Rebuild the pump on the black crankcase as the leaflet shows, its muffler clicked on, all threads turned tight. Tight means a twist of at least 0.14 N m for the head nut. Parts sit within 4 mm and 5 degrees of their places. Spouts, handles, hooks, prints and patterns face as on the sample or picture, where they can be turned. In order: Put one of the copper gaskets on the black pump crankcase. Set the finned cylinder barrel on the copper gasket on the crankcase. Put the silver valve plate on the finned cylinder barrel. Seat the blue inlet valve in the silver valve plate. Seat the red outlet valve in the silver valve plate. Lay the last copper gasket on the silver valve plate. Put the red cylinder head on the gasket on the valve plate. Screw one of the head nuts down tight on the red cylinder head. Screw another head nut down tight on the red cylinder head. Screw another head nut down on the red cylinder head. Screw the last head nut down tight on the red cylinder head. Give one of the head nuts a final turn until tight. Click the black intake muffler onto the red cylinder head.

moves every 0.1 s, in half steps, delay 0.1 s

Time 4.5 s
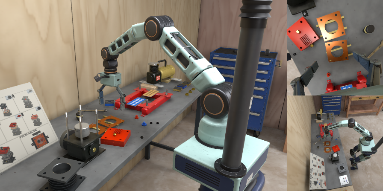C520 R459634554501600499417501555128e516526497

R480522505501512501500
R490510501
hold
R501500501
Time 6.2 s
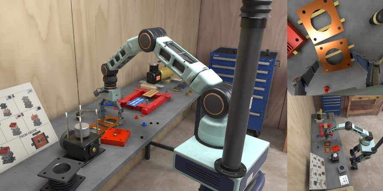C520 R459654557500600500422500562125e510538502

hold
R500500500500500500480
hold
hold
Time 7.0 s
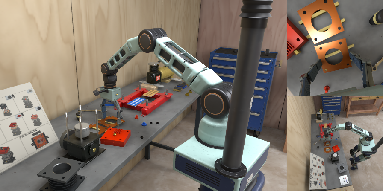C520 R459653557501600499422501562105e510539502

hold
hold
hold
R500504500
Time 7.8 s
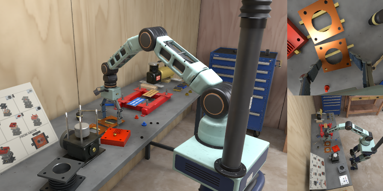C520 R459652557500600500422500562110e511537502

R503496500
R503498500
hold
hold
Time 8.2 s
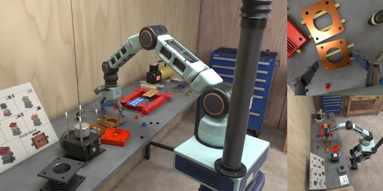C520 R459651556500600500422500562124e512536501

hold
R501508499
R501516499
R501518499
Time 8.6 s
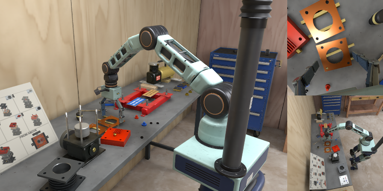C520 R460652556500600500422500562124e511536501

R500512500
R500506500
hold
R500500500500500500481
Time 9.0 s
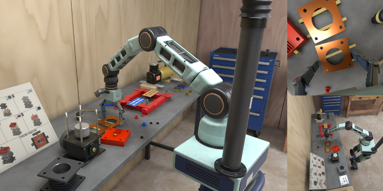C520 R460654556500600500422500562124e511537502

hold
hold
hold
hold
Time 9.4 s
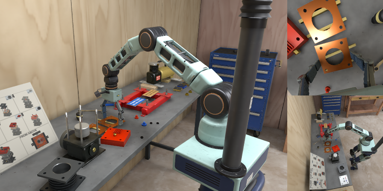C520 R460654556500600500422500562111e511537502

hold
hold
R500502500500500500490
hold
hold
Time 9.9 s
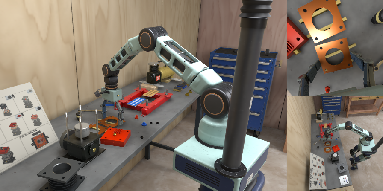C520 R460654556500600500422500562111e511537502

hold
hold
R500480500
R499458496
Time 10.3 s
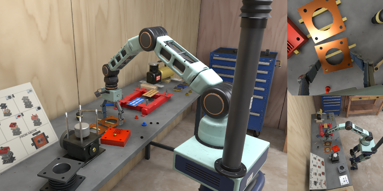C520 R460654556500600500422500562111e511537502

R494434478500498500500e515458481
R488424457
R485420441500496500500
R482426430499494499500
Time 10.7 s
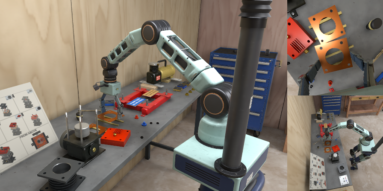C520 R459642552500600500421500561111e514529497

R481428428499494499500
R481430428500496500500
R481428425500496500500
R481428425499496499500
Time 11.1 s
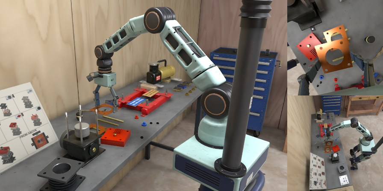C520 R455626536500600500419500558111e516517486

R481430428499494499500
R480430427
R478434422499496501500
R479442417499494501500
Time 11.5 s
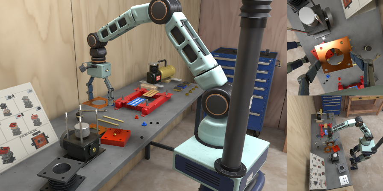C520 R451611521500600500417500555111e520509476

R476460411500494500500
R474478405499496499500
R472492404499496499500
R474496405500494500500
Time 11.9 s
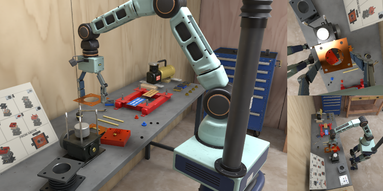C520 R446602501500600500415500552111e523504467

R479498417
R484500434499498501500
R488502454497498500500
R493502468
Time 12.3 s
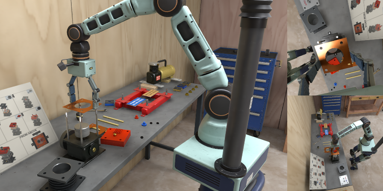C520 R441601484500600501413500550111e522503460

R497502484
hold
hold
hold
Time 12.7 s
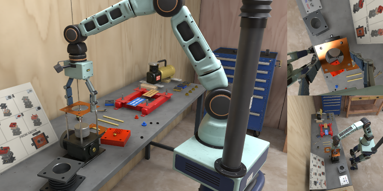C520 R440602479500600500413500549111e521503459

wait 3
R500506500
R503516500
R503520500499502501500
R503520500
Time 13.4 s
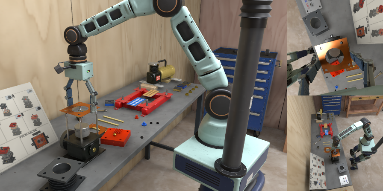C520 R441604479500600500413500549111e521504459

R500522500
R500526500
R500542500
R500560500
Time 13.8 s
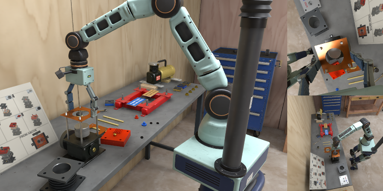C520 R441609479500600499413500550111e520504460

R499570499e478518512
R500570500e477520513
R500564500e478518509
R500552500501500501500e481516506
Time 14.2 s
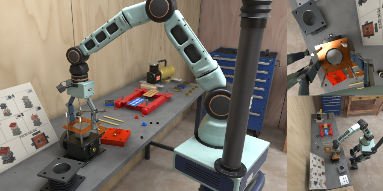C520 R441623479500600499413500550111e515508462

R500538500
R500526500
R500518500
R500516500
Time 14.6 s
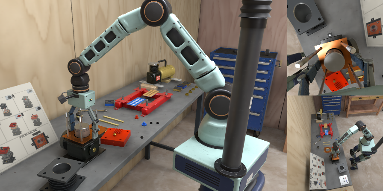C520 R441632479499600500413500550111e512511463

R500510500
hold
hold
R500498500500500500510
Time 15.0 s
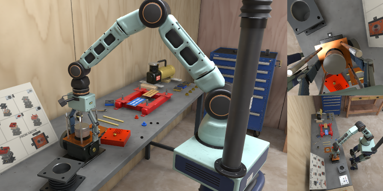C520 R441634479499600500413500550111e511512463

R500498500500500500509
hold
R500500500
hold
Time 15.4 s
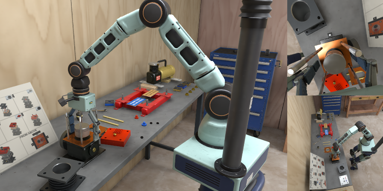C520 R441634479499600500413500550120e511512463

hold
R500478500
R500454500
R500426500
R500408500
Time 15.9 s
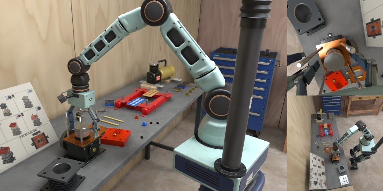C520 R441628479499600500413499550120e514509462

R500394500
R502396496
R497420473499498499500
R489446446499494499503
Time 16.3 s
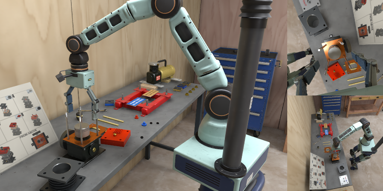C520 R441606478499600500413499550120e522503459

R483476418501492499500
R482502403501492499504
R482532403500490500500
R485554411500488500500
